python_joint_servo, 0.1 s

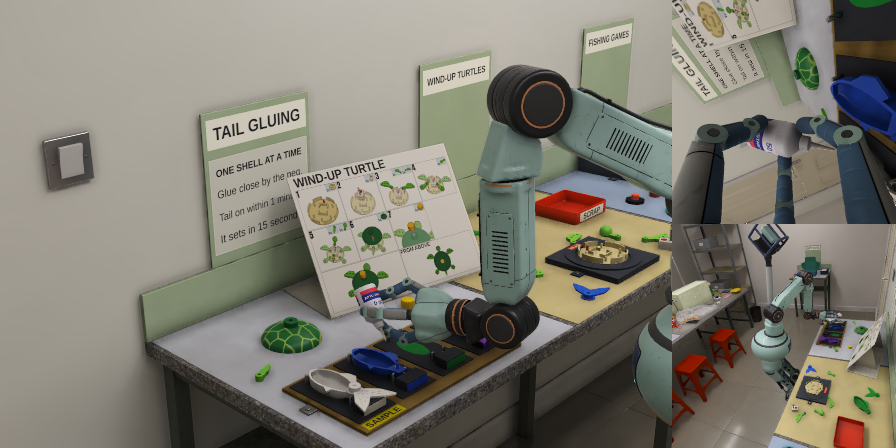R joints -42 49 127 48 -84 -131, 480 219 124, 98 -11 -18, -2 78 -62, 40, tips 0 -29 147, 21 12 146, -26 16 147. Torso joints 285. Base. Camera -163 1538 823, 45 -82 -34, -88 -47 -3
arm.servo_j([-0.730, 0.858, 2.215, 0.845, -1.474, -2.292])
arm.gripper.move(0.040)
arm.move_thumb(0.000, -0.029, 0.147)
arm.move_index(0.021, 0.012, 0.146)
arm.move_middle(-0.026, 0.016, 0.147)
torso.move(0.285)
base.move(0.000, 0.000, 0.000)

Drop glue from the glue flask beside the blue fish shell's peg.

arm.servo_j([-0.720, 0.848, 2.172, 0.856, -1.422, -2.181])
arm.gripper.move(0.025)
arm.move_thumb(0.000, -0.021, 0.144)
arm.move_index(0.019, 0.012, 0.146)
arm.move_middle(-0.017, 0.006, 0.143)
